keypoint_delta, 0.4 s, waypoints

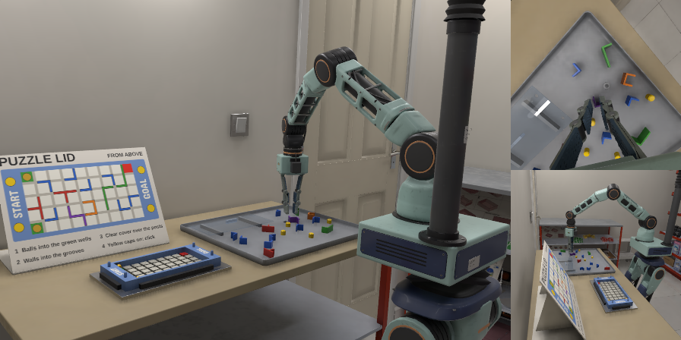R 135 405 1624, 1 100 0, 98 -1 21, 18. Base. Camera 459, 1 17 99, 100 -3 0

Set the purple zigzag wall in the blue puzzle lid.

R495518502500500500500500500 B500500500
